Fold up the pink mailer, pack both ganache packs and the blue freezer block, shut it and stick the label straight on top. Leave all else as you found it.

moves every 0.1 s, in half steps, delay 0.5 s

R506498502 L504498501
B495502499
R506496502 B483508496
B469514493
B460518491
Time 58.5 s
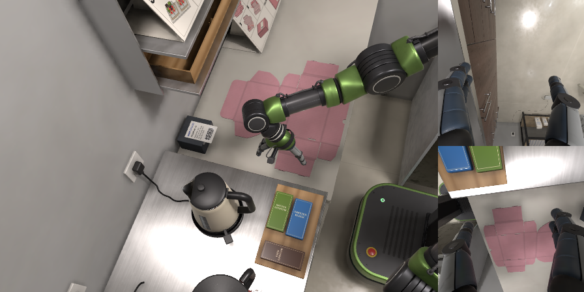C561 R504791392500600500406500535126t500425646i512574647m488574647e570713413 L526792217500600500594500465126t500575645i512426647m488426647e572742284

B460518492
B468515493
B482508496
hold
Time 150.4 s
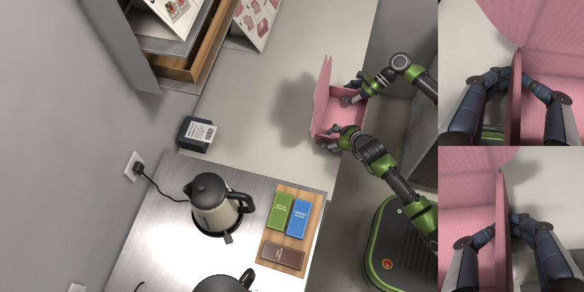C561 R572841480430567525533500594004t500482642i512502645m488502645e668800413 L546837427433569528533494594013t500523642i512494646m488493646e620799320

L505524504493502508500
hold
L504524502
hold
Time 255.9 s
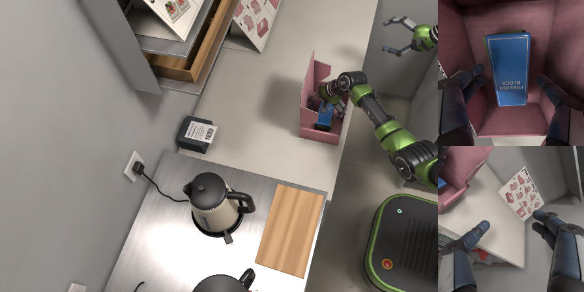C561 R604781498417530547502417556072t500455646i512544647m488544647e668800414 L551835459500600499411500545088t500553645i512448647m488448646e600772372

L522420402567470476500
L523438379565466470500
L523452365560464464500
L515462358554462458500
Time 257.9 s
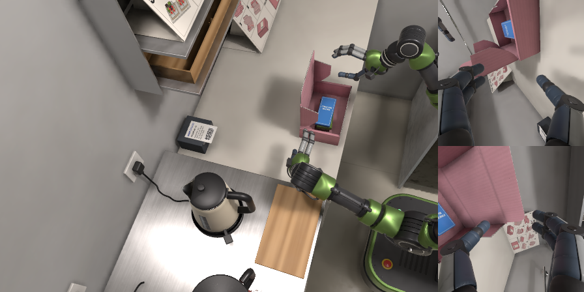C561 R556776466411534531474407527072t500455646i512544647m488544647e655799420 L521814416517534592463589474088t500553645i512448647m488448646e593792328

R478548494 L532504554
R493530500 L518500529
hold
L503500500
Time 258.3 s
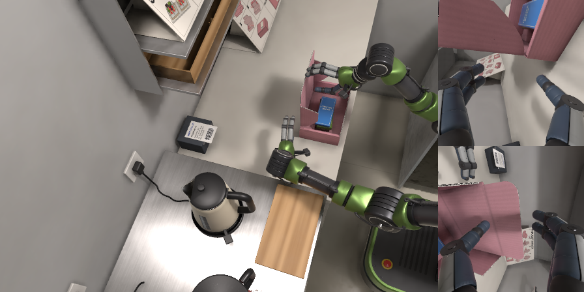C561 R534779453412538529465408515072t500455646i512544647m488544647e641796420 L515821435521525594507596473088t500553645i512448647m488448646e575778342

hold
hold
R503500500
R503502500502500503500
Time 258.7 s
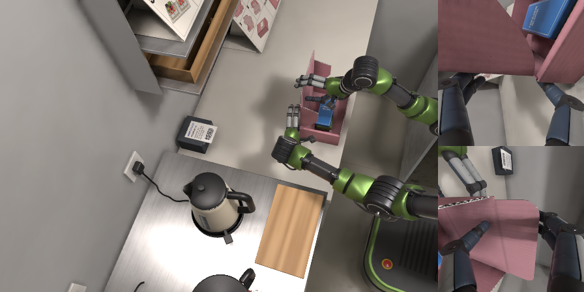C561 R528787451413540529462409513072t500455646i512544647m488544647e640795419 L521823446521526594509596472088t500553645i512448647m488448646e576776347

R510506497507500520500
R517508493514500539500
R526510491517500554500
R527512490518500559500
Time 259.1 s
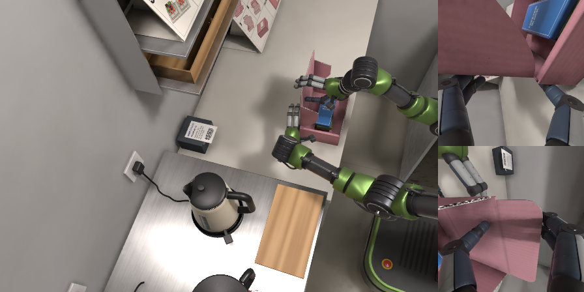C561 R527787451413541529462409513072t500455646i512544647m488544647e640795419 L521823446521526594508596472088t500553645i512448647m488448646e576775348

R526518491518500559500m500499499
R521524492518500556500
R518532494517500550500i500498500m500498499
R515536494515500541500
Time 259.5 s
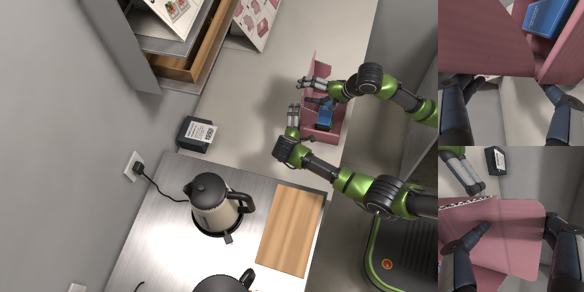C561 R529789451408522531479402507073t500455645i512545647m488545647e652798416 L521823446521526594508596472088t500553645i512448647m488448646e576776348

R511544495t500496500m500497500
R509552496503500508500i500496500 L503498500500500500500
R519552491494500482500m500495500 L507498500501504509500
R535546487487500462500t500499500i500494500m500494500 L513498501503508518500
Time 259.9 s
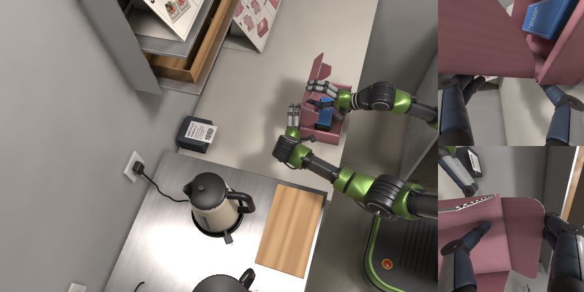C561 R533791450406488532511401496071t500458645i512546647m488546646e670800411 L521823446521526594508596472088t500553645i512448647m488448646e576775348

R553534481483500446500t500501500i500494500 L517498500506512525500
R565524477478500437500t500501500i500493500m500493501 L521498502507514530500
R577522473477500430500 L521498502509518533500t500500501
R580526471475500429500i500492500m500492501 L522500503510520535500
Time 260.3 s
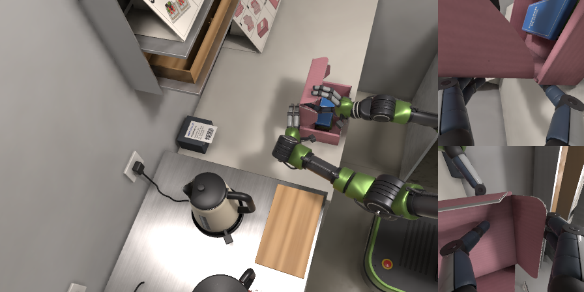C561 R535798449407480532518402494076t500454645i512547646m488547646e674800410 L521823447522526594507596472088t500553645i512448647m488448646e576775348

R579532472479500434500 L522502503512522536500i500501500
R573538474480500443500i500492500m500492500 L524504502512522536500
R565546477486500453500 L522504499513520538500t500500499
R557554480487500462500 L520506497514518539500
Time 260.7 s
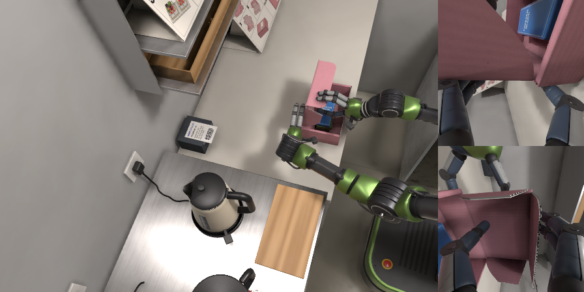C561 R544803446406512532489401504075t500455645i512547646m488547646e677800410 L524823447525526593491596475088t500553645i512448646m488448646e579778347

R545560484489498468500m500493500 L519506496514516539500
R536560488490500473500 L518508494514514539500
R527558490492500476500 L516510491513512538500
R523556491495500479500i500500501m500500501 L515510489514510537500
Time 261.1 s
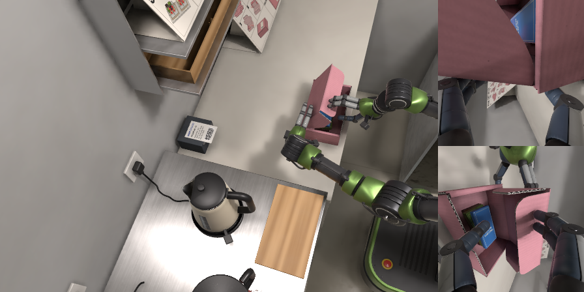C561 R558809441417548528455412516073t500455645i512545646m488545647e674800410 L528823447532526591467593485088t500553646i512448646m488448646e582781345

R517552493494500482500i500502501m500502501 L515510489512508533500
R515546494495500486500i500504501m500504501 L513510491512508531500
R512542496497500490500i500505500m500505500 L511508492511508529500
R514538495i500506500m500506500 L510510493510508527500
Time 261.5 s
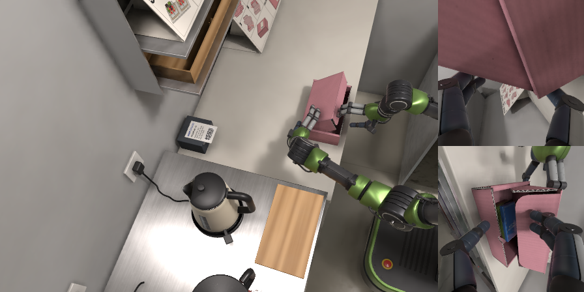C561 R567819438427563525440423521067t500455645i512538646m488538646e676800410 L531825447534526590445583497088t500553645i512448646m488448646e587785342

R520524493i500507500m500507500 L510508493508506524500
R525504494i500507500m500507500 L508508494508506521500
R529474509i500508500m500508500 L509510491507506520500
R529454536i500504500m500504500 L507508492509506519500i500500501
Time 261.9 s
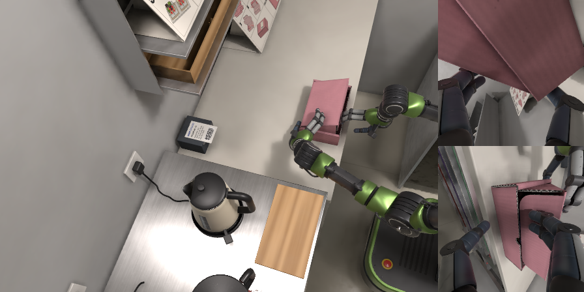C561 R570829437433571523433430523066t500455645i512538647m488538647e677800410 L533826445534526590428569507088t500553645i512448646m488448646e593789338

R524456584i500499500m500500499 L505508494507506517500
R516474617500500500500i500498500m500498500 L505508494506504515500
R494498591 L505506496504504512500
R475516538 L505504496503502508500i500501500
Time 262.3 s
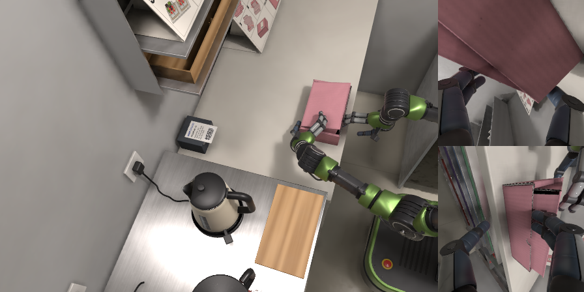C561 R574831437434572523432431523073t500455645i512545647m488545647e681799409 L534828444534526590419558513088t500553645i512448646m488448646e595790336

R474528499
R485532493
R496534495
R502530499 L502500499i500501499
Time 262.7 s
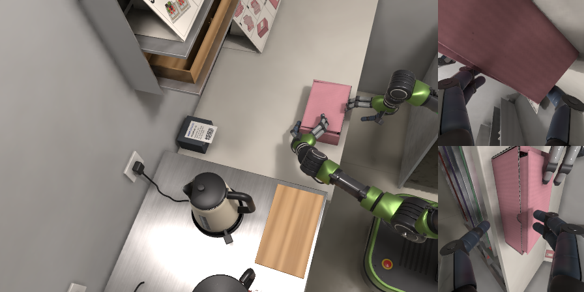C561 R577826453434572522432431523073t500455645i512545647m488545647e676800408 L535829444534526590415549518089t500553645i512447647m488448646e596791335

R502520499
Ri500499500
Rm500499500 Li500499500
R502500499
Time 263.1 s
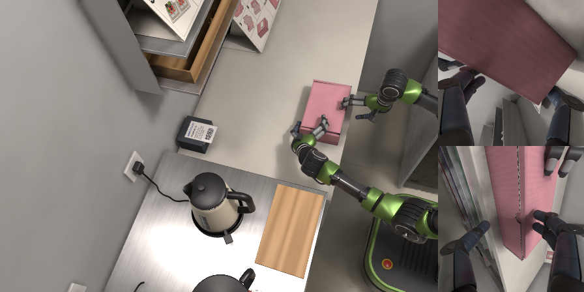C561 R574831453434572522432431523073t500455645i512545647m488544647e674800409 L535829444534526590414548518088t500553645i512448647m488448646e596791335

Ri500498500
Rm500498500
hold
R502492499500498500500t500495500i500503500m500503500 L500490497t500495500i500504500m500505500
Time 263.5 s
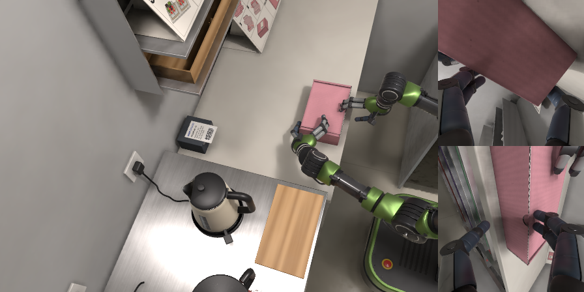C561 R574834453434572522432430523073t500455645i512545647m488545647e675800409 L535830444534526590414548518088t500553645i512449646m488448646e596791335

R505456506498490504500t500487500i500513500m500513500 L491450487500498497500t500487500i500512500m500513500
R505416511495480511500t500479500i500523499m500523499 L474408474503490490500t500487500i500512500
R496394518495456524500t500475500i500526500m500526500 L444396457505472469500t500498500i500512500m500512500
R480396520495434534500t500483500i500515500m500515500 L416412442507452448500t500505500i500512500m500512500
R467404522498418541500t500489500i500509500m500509500 L393438435508436432500i500512500m500512500
R458410521502412543500 L382452433510428429500i500512500m500512500
R457418519509412543500 L377460434510424429500t500498500i500504500m500503500
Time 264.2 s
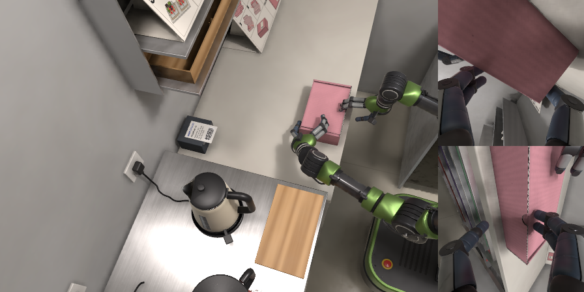C561 R574832453433572521432430522080t500451646i512548647m488548647e675800409 L535827443534526591414548518080t500549645i512451647m488452646e597792334

R457420519512412543500 L377460434510422433500t500492500m500501500
R459424518513414542500 L379462432513418436500t500496500i500503500m500503500
R460424517516414543500 L379460432514414441500t500490500i500505500m500505500
R462426515516414543500 L378460435516412444500t500488500
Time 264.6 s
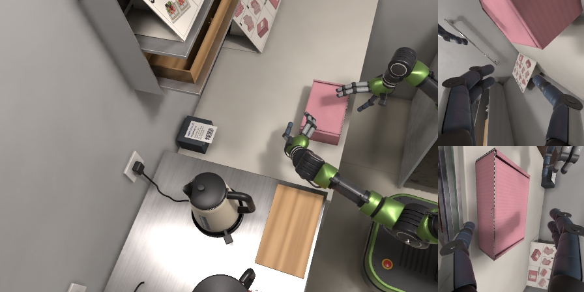C561 R570812456418556487444417498126t500426646i512573647m488573647e665800414 L518810433511515598432573496063t500548645i512468647m488469646e595792330

R463432514515418541500 L378458435516410447500t500488500i500504500m500503500
R474452509510444530500 L377458436515406449500t500488500
R488476504 L385460440513410453500t500498500i500502500m500502500
L422470458509436469500t500493498i500507498m500506498
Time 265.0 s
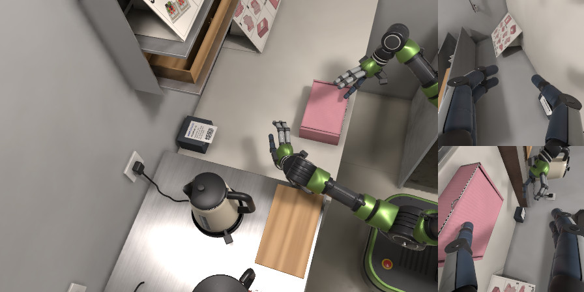C561 R562797459424537446477408470126t500424646i512574647m488574647e652797429 L495803422469513594474594479054t500543645i512472647m488473646e591790330

L463484477504466485500t500495500i500501500m500500501
R503498498500500500500 Lt500494499i500503499m500503499
L500498497t500499501i500497501m500497501
Lt500499501
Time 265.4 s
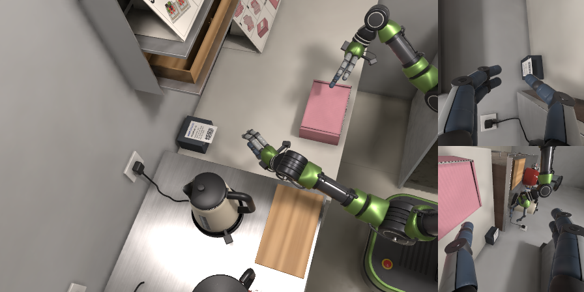C561 R556787461447528420513409460126t500424646i512574647m488574647e641791441 L471797410428523566517597485036t500530645i512477647m488477646e581784335

R500500497
hold
R501500494
hold
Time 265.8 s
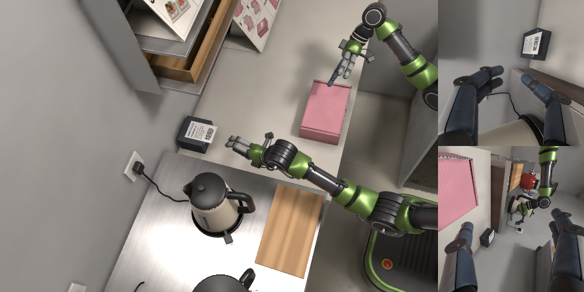C561 R556786461448527419515410460126t500424646i512574647m488574647e641791441 L464794406419529550530595493028t500524645i512480646m488479646e577781337

hold
hold
B501500499
B508501492
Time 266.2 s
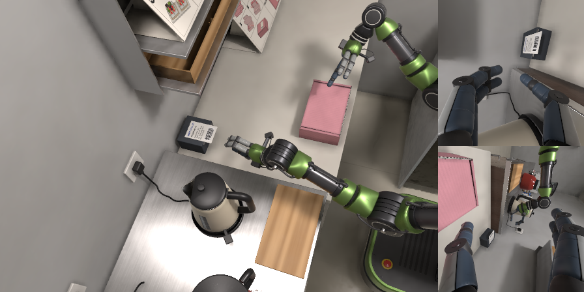C561 R556786461448527419515410460126t500424646i512574647m488574647e641791441 L464794406419529550530595493030t500524646i512478647m488477647e577781337

B520502480
B530502469
B533502466
B528502472
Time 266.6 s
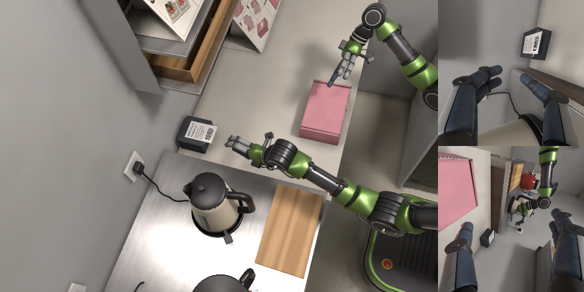C561 R556786461448527419514410460126t500424646i512574647m488574647e641791441 L464794406419529550530595493030t500524646i512477647m488477647e577781337

B516502484
hold
hold
hold
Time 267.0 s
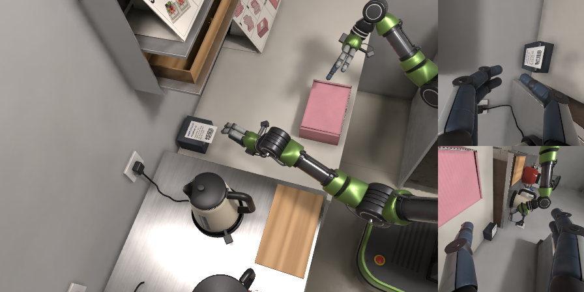C561 R554787473441527424511410459126t500424646i512574647m488574647e638791446 L458794425423529556529595491030t500524646i512477647m488477647e566781348

hold
hold
hold
hold
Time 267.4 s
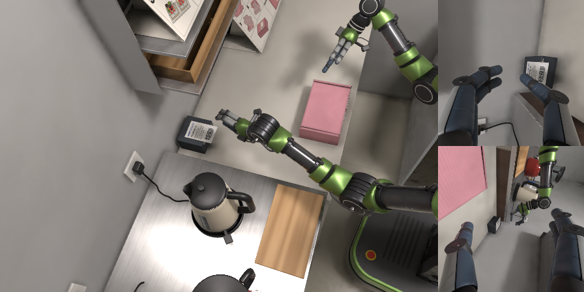C561 R554786477439527425510410459126t500424646i512574647m488574647e637791448 L457794432424529559529595490030t500524646i512477647m488477647e562782352

hold
hold
hold
hold
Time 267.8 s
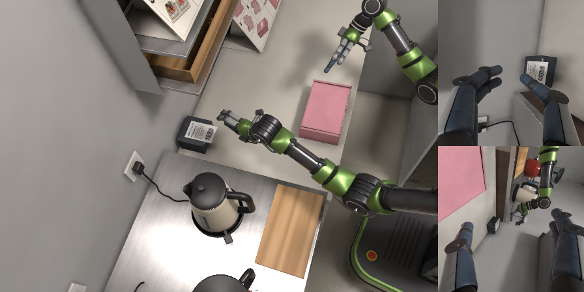C561 R554787477439527425510409459126t500424646i512574647m488574647e637791448 L456794432424529559529595490030t500524646i512477647m488477647e562781352

hold
R501506499e499506501 L501506499e499504501
R503520497e499520501 L503518497e499520501
R503536497e499538501 L503536497e499536501
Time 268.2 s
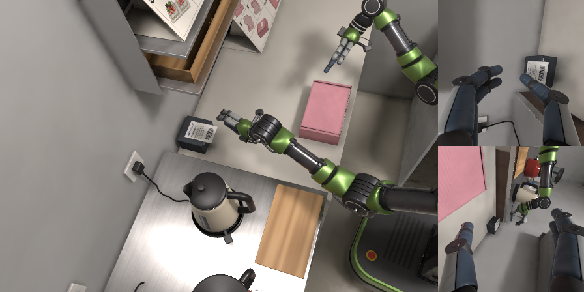C561 R554786477439527425510410459126t500424646i512574647m488574647e637791448 L457794432424529559529595490030t500524646i512477647m488477647e562781352

R500550497e499548501 L502550496e499546501
R500554497e499550501 L500554497e499550501
R500546497e497550503 L500548497e497548503
R501530499e497536503 L501532499e497536503
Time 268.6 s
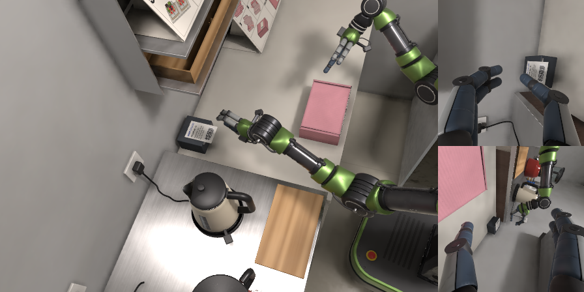C561 R554788477439527425510410459126t500424646i512574647m488574647e637792448 L457796432424529559529595490030t500524646i512477647m488477647e562782352

hold
hold
hold
hold
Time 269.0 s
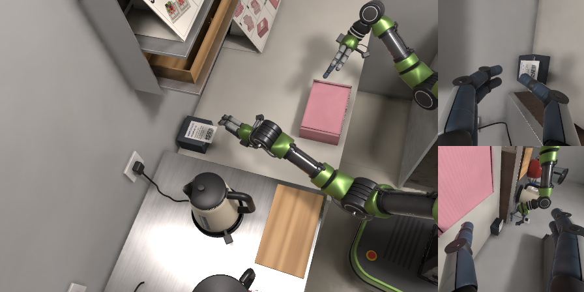C561 R554797477439527425510409459126t500424646i512574647m488574647e637801448 L456805432424529559529595490030t500524646i512477647m488477647e562791352

hold
L489536499502500509500
L476574503506500519500
L467602506509500524500
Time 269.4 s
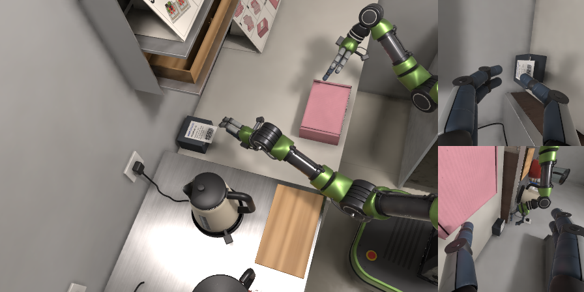C561 R554799477439527425510410459126t500424646i512574647m488574647e637804448 L457807432424529559529595490030t500524646i512477647m488477647e562794352

L463602507510500526500
L459580508508500520500
L457552509506502516500
L457524512
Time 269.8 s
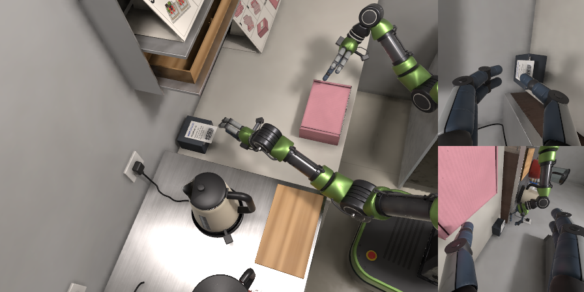C561 R554799477439527425510410459126t500424646i512574647m488574647e637804448 L455810432424527559526596490030t500524646i512477647m488477647e562794352

L460508512
L471498507
hold
hold
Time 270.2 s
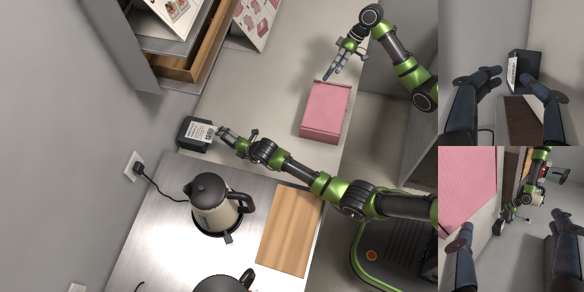C561 R554799477439527425510410459126t500424646i512574647m488574647e637804448 L448826434421513560513599495030t500524646i512477647m488477647e561793351

hold
hold
L499500499t500495500i500504500m500504500
L496504498t500494500i500505500m500505500
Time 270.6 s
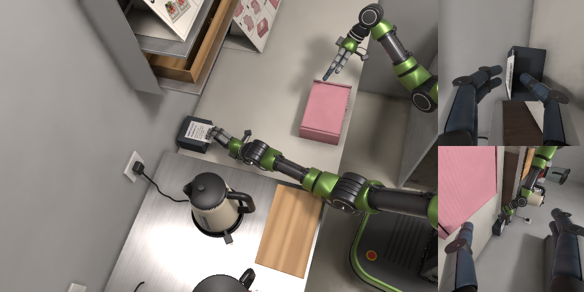C561 R554799477439527425510410459126t500424646i512574647m488574647e637804448 L441828436421510561510599497030t500524646i512477647m488477647e554786355

Lt500494500i500505500
Lt500494500i500505500m500505500
Lt500494500i500505500m500505500
L502496496t500494500i500505500m500505500
L503486497t500494500i500505500m500505500
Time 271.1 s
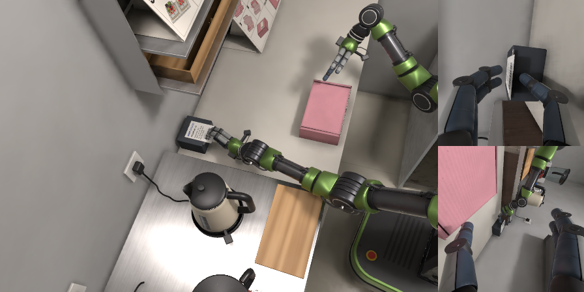C561 R554799477439527425510410459126t500424646i512574647m488574647e637804448 L441829436421510561510599497024t500521646i512480647m488480647e553785356

L503474497t500494500i500505500m500505500
L501460499t500494500i500505500m500505500
L501452499t500495500i500505500m500505500
L504448496i500505500m500505500
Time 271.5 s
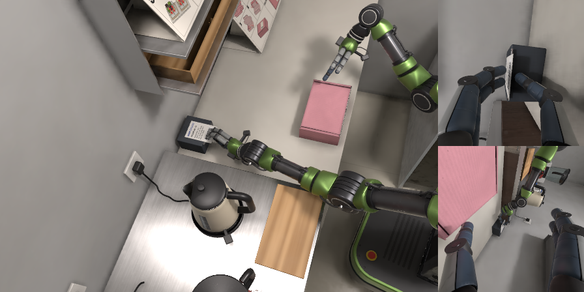C561 R554799477439527425510410459126t500424646i512574647m488574647e637804448 L441829436421510561510599497013t500515646i512485647m488484647e553785356

L513442494i500505500m500505500
L536426489t500496498i500502499m500502499
L564414485t500491496i500504498m500504498
L598426486t500487493i500507496m500507496
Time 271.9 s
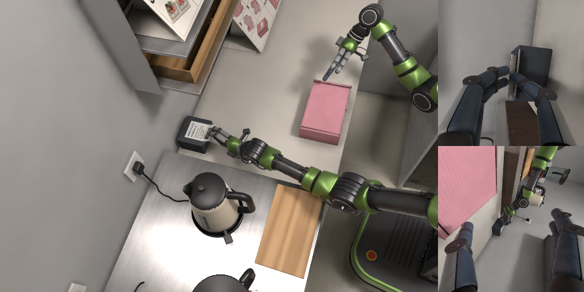C561 R554799477439527425510410459126t500424646i512574647m488574647e637804448 L441824436421510561510599497002t500508646i512490647m488490647e554786355

L622446492500498500500i500508496
L635468499i500509496m500509496
L637482502500500497500t500489495
L637490505
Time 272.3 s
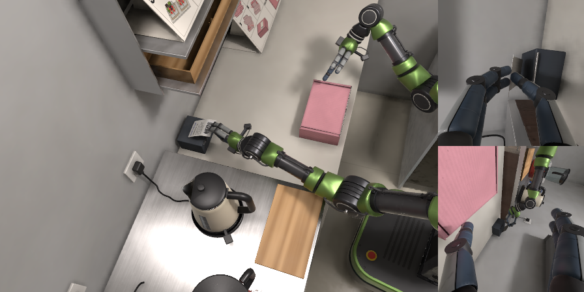C561 R554799477439527425510410459126t500424646i512574647m488574647e637804448 L446811435421510561510599496000t500507646i512492647m488492647e559792352

L637492505
L640492505500500500500
L640492505500500497500
L640492505
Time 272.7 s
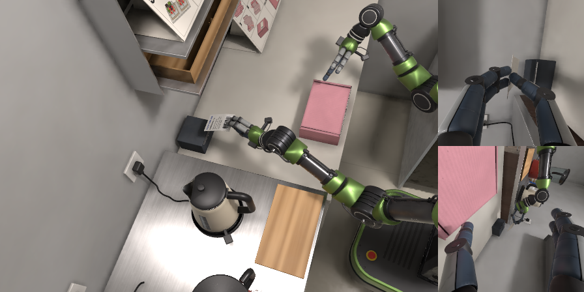C561 R554799477439527425510410459126t500424646i512574647m488574647e637804448 L468804434421511560511599496000t500505645i512492647m488492646e574802347

L640492505
L640492505500500500500
L640492505499500499500
L638492507
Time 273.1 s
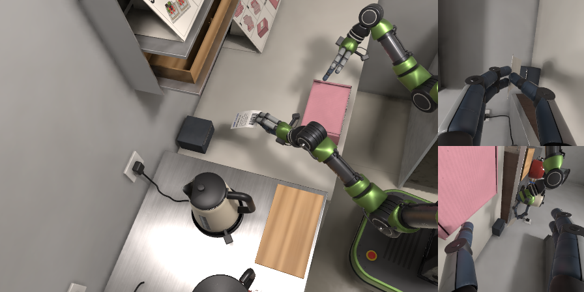C561 R554799477439527425510410459126t500424646i512574647m488574647e637803448 L493803435421513560513599495000t500505645i512492647m488492646e588808341

L638494509500500497500
L633498522
L630504539
L614510564
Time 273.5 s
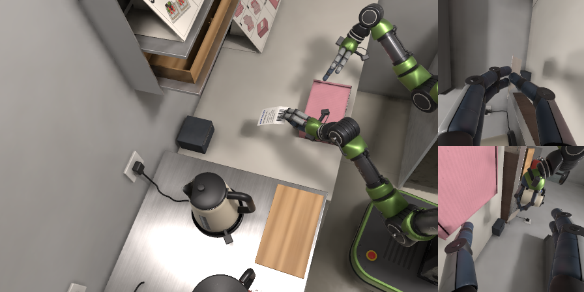C561 R554799477439527425510410459126t500424646i512574647m488574647e637803448 L518801436421514560514599495000t500505645i512492647m488492646e599811335

L601518584500500497500
L589524601
L579524601
L553516571499502499500
